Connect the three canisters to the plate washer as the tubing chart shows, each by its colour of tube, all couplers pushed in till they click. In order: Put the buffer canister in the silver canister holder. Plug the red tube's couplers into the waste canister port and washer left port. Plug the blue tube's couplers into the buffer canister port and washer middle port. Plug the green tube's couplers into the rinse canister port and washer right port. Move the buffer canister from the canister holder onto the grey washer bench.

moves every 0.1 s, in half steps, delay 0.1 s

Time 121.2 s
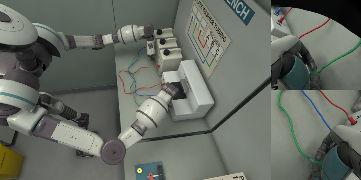C556 R557752384527589465482541590000t527543634i527571635m509556579e475699299 L538751513519594527491474596001t526458634i527429635m509443578e422715519

R512496502t499509496i501492496 L511492500t500492497i501508495
R514496503t499511495i501491495 L513494501
R516498502t499512494i502489494 L513500501t500490495i502510494
R516500502t499514493i502487493 L513500501t501488494i503512493
R513502501t499516492i503486492 Lt500486494i503513492
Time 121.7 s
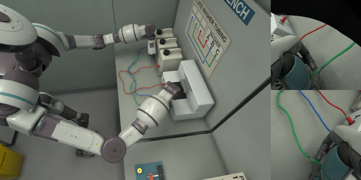C556 R558751384528589465482541590000t527543634i527571635m509556579e476698301 L540749513519594527491474596001t526458634i527429635m509444579e425714518

Ri503485491 L508500501t500485493i503515491
Lt499483492i502516490
L505502498t499483491
hold
hold
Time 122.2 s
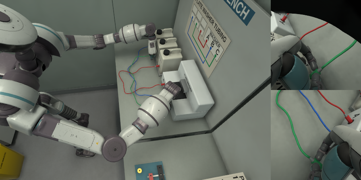C556 R559751385528589465482541590000t527543634i527571635m509556579e476698302 L541750513519594527491474596000t526458635i528429636m509444579e426714518

hold
hold
hold
hold
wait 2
R500502500499500497500t498513493i502488493 L500498500501500498500t500486493i503513492
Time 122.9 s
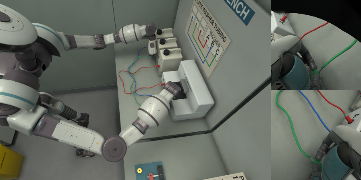C556 R559751385527589465482541590000t528543634i527571635m509556579e476698302 L541750513519594527491474596000t527457634i527429635m509444579e426714518

R496502500500502496500t499505498i501495498 L495498502501498496500t500495498i501505498
R484502496502502488500t500499500i501500500 L486500503502498488500t500501500i499500500
R474502494504504480500i500501500 L476502501502498479500i499499500
R466504493503504475500t501499500 L471502502502496477500t501501500
R468502494502504477500i499501500 L472500500502496479500t501501500i500499499
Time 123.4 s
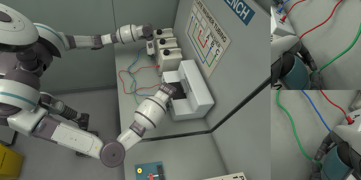C556 R557751384535587465488541590003t526541634i527572636m509556579e473700296 L539750513528592529487474596002t526459635i527428636m509444579e419716520

R480502496503502486500t501498500i500503500 L485502501501498487500t500503500i500498499
Rt499498500i500504500m500499506 L495502502i500496499m500500501
Rt498499500m500500507 Lt499501499m500501506
Rt497500500m500500507 L502502501500500500500t498500499m500502509
Rm500500507 Lm500501509
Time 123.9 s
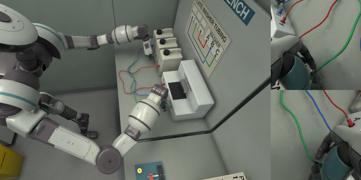C556 R554751384542584466493540591006t526539634i527576635m509555585e469703290 L537750514534589530484474595006t526461634i527424635m509445583e410719522

Rt499505499i500496500m500499507 Lt498495499i500503500m499500508
R500498500t499506499i500495500 L500500500t499494500i500504501
R504500500i500495500 L504502501i500504501
Rt500503500i501495500 Lt500497500i500505500
Rt500503500i500495500 L504500501t500497500i500506500
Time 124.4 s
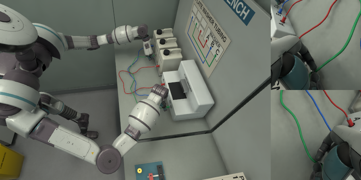C556 R554751383542584466493540591000t524545633i527571636m509554592e470703290 L537750514534589530484474595000t524455634i527427636m508446592e411719522

R502500501t500498500i500498500 L503498499t500501499i500501499
R504500501t501505498i501494497m500500499 L504498500t501494496i502507496m500500499
R506500500t502512494i503488493m500500496 L506500500t502487493i503513493m501500496
R508500501t502517491i503484490 L510502502t502482491i503517491
R513500501m500500496 L513500501m500500496
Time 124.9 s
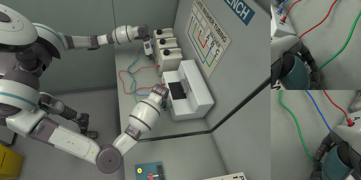C556 R555751384542584466493540591000t525546633i529567635m509554590e470703291 L538750514534589530484474595000t525455633i529431635m509446590e411719522

R514502501t501516492m500500496 L517500500m500500496
R518502503m500500496 L521500502m500500496
R522502504m500500496 L523500502m500500496
R526502504m500500496 L527500502
R527504502 L531500503t501482490m500500496
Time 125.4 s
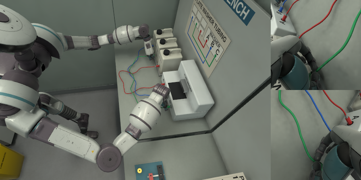C556 R556751384542584466493540591000t526546633i530567635m509554583e471703292 L539750514534589530484474595000t525455634i529431635m509446583e413719521

R525504503m500501497 L533498504
R520504504e508488507 L530498505
R518502503 Lm500499498
Rm500501498
R517502500
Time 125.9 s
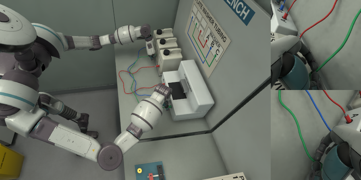C556 R558751384542584466493540591000t527546633i530567635m509556579e472701293 L542750514534589530484474595000t526455634i529431635m509445579e417718520

hold
R514502501 L512500502t501483490m500499500
R498498499t499507496i500494495m500499504 L502498501t500491495i500508495m500500503
R480492496t498491501i497511500m500498509 L490498498t499507500i498491500m500502509
R467480496t498480503i496523502m500501510 L482494497t499517500i497481502m500501509
R460462493t499478503m500499509 L475488497t499521502i497475502m500500508
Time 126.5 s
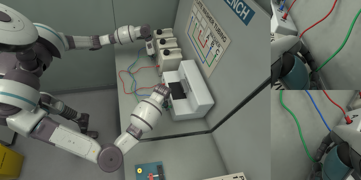C556 R557750384542584466493540591001t525542633i528573634m509554585e471701291 L542750514534589530484474595001t525458633i528427635m509446585e415718520

R462442477i497516501m500500506 L474482496i496484501m500499506
R467432453498500499500i498507500 L477476498t500507501i498493500
R469442419500500496500 L482470497t500503500i499499500e488498508
R470458390501500492500 L484460498498500499500
R469472370502500488500 L484448498493502495500
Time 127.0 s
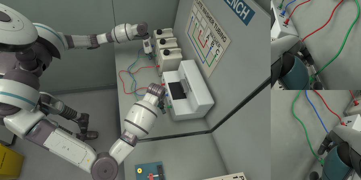C556 R547737372545583466494541591030t524523635i524594637m509555592e468698280 L536745514534589530484475595031t524477635i524406637m509445592e411718523

R470474368501500486500 L481434499490504492500
R467476369502500484500e416478379 L478428500487504489500
R468476372501500481500 L480426503486504486500
R471476371501502481500 L481424504482504485500
R471478371501502481500 L482422502482504485500
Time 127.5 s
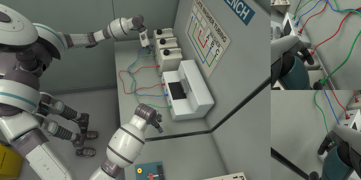C556 R540730340557576468499539592030t524523635i524594637m509555592e448694249 L531727513544588520485485598031t524477635i524406637m509445592e406716527

R470478373502500484500 L482428502484504485500
R472476380501500486500 L484432502488504487500
R476480396502500490500 L487442501490504492500e500500500
R484486421501500492500 L489452500493502495500
R491492456 L496472500
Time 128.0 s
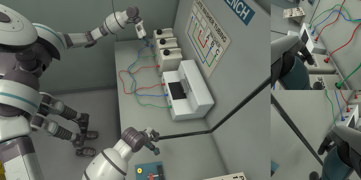C556 R533724310566569469505537593030t524523635i524594637m509555592e422684227 L527710512554584508488499599031t524477635i524406637m509445592e402716528

L499492502498500499500
hold
hold
hold
Lt500501501i500499502m500500501
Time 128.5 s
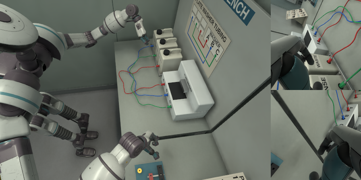C556 R533723307567568469505537593030t524523635i524594637m509555592e417682223 L527708513554584507487500599031t524477635i524406637m509445592e403716528

Lt500506508i500491510m499499514
Lt501519517i502478517m498486539
Lt499528515i503471513m497451555
R500500500 Lt500527507i506478505m498435544
Lt498515500i504492500m499450518
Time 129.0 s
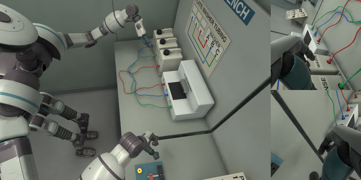C556 R533723307566568469505537593030t524523635i524594637m509555592e417682223 L527708512554584507487500599086t524502653i526377654m506414647e403715528

Lt498506499i503496499m500475501
Lt498503499m500486499
hold
hold
hold
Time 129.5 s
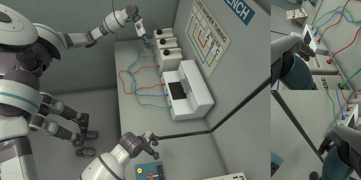C556 R533723307566568469505537593030t524523635i524594637m509555592e417682223 L527708512554584507488500599119t522513652i530370653m505370655e403715528

L500476500t499494501i500505501m500501500
L505450504t499491501i500508501m500505500
L519428518t499489501i500510501m500508500
L537430536t500489500i500510500m500510500
L562452561t500489500i500510500m500510500
L580480581t500490500i500510500m500510500
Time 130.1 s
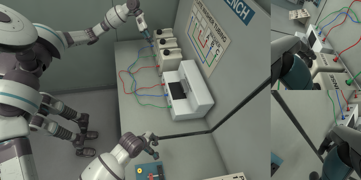C556 R533723307567568469505537593030t524523635i524594637m509555592e417682223 L530696516554584507487500599100t521501653i530382655m505378654e409708531

L589500592t500490500i500510500m500510500
L589506592t500489500i500510500m500511500
L583506584t500489500i500510500m500511500
L576506575503500499500t500490500i500511500m500511500
L562504561t500491500i500511500m500510500
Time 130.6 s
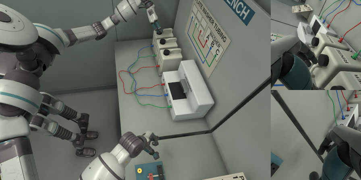C556 R533723307566568469505537593030t524523635i524594637m509555592e417682223 L551694538554584506488501599066t521484653i530399655m506396654e429694528

L547504546t500493500i500505500m500510500
L525504525t500499500i500504500m500505500
L509502510t500498500m500505500
Lt500499500i500503500m500501500
Lt501491499i500506499m500503499
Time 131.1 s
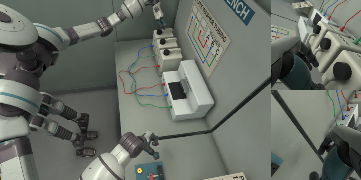C556 R533724307566568469505537593030t524523635i524594637m509555592e417682223 L561695548554584506488501599046t521475653i530410655m506408655e441684525

Lt500499500i500501500m500501500
L506514500i500498500
L519532501
L529550503
L531556503
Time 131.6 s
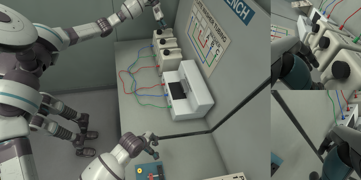C556 R533723307566568469505537593030t524523635i524594637m509555592e417682223 L562697548554584507488500599042t521473653i530411654m506410654e441685524

L527552502
L523540502
L516526502
L511520500
L506514500
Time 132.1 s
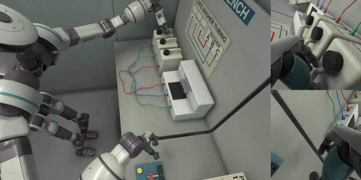C556 R533723307566568469505537593030t524523635i524594637m509555592e417682223 L569709549554584506488500599042t521473653i530411654m506410654e447684520

hold
hold
Li501499501
hold
Lt500498500i501500501m500502500
Lt500495500i500503500m500505500
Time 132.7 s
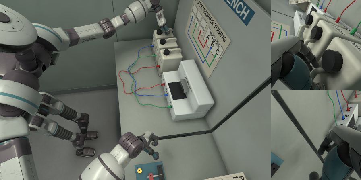C556 R533723306567568469505537593030t524523635i524594637m509555592e417682223 L569709549554584506488501599042t521473653i529412654m506410654e447684519

Li500505500m500505500
Lt500496500m500505500
Lt500496500i501505500m500505500
Lt500496500i501505500m500505500
Lt500496500i501505500m500505500
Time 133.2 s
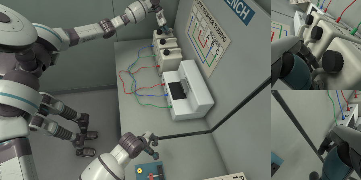C556 R533723306567568469505537593030t524523635i524594637m509555592e417682223 L569709548554584506488501599030t522467653i529415655m506418655e447684519

Lt500496500i501506500m500505500
Lt500496500i501507500m500505500
Lt500496500i501507499m500505500
Lt500496500i500509499m500505500
Lt499499500m500505500
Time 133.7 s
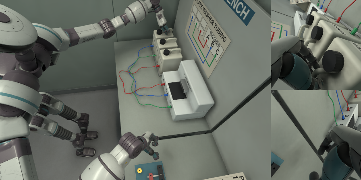C556 R533723306567568469505537593030t524523635i524594637m509555592e417682223 L569709548555584506488501599018t522461653i529419655m506426655e447684519

L502512505t499501500i501507500m500505500
Li501507500m500505500
Lt500501500i501508499m500505500
Li500510499
Li500509499
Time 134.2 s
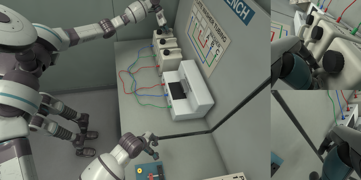C556 R533723306567568469505537593030t524523635i524594637m509555592e417682223 L570709548555584506488501599011t521462654i529426656m506434655e447684519

Li501508499
Lt501488497i500508497m500504498
Lt502478493i500513494m501507496
Lt503472490i500516492m501510495
L501504503i500509495m501511494
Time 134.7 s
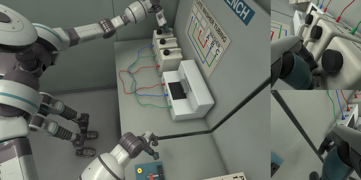C556 R533723307567568469505537593030t524523635i524594637m509555592e417682223 L570710549554584506488500599000t522455652i529440652m506435655e447684519

L500496500i500507497m501513494
L500484500t502478492i499507497
L498470499502498501500t502479492i499510496
L488454498t502478492m500514493
L476438495t502476491m500513494
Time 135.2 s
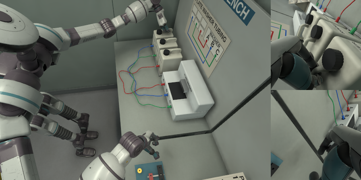C556 R533724307566568469505537593030t524523635i524594637m509555592e417682223 L570709549553585507488500599000t523455652i529441652m507434656e448683519

L458422492i500510495
L442416490
L419406488
L408416488
L396432487
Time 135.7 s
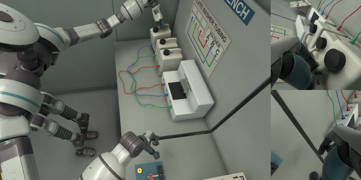C556 R534723307566568469505537593030t524523635i524594637m509555592e417682223 L558697548553584507488499599000t525454652i530438653m507436655e439688525

L384458483
L378466483
L379468481
L383470474
L392472464
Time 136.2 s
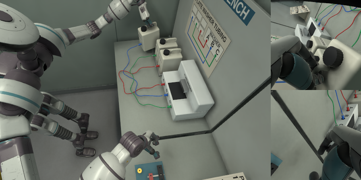C556 R533723307566568469505537593030t524523635i524594637m509555592e417682223 L532693544554584508487499599000t526454652i530437653m507436656e414697535

L407472451
L421474437
L438474422
L453474411500500500500
L471472399
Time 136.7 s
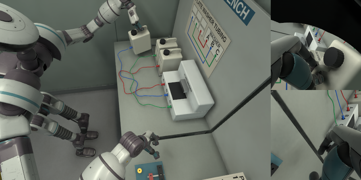C556 R533723307566568469505537593030t524523635i524594637m509555592e417682223 L513693530554584507487499599000t526454652i530437653m507436656e396707536

L486474387
L499476382
L504476379
L506478380
L504478379e536514480
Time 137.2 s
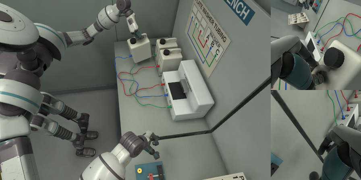C556 R533724307566568469505537593030t524523635i524594637m509555592e417682223 L513693503553584508487499599000t526454652i530437653m507436656e396712533

L504480379498502499500e541516477
L506478380
L505480382
L507480383498502499500e553510473
L506482380498504499500e561516466
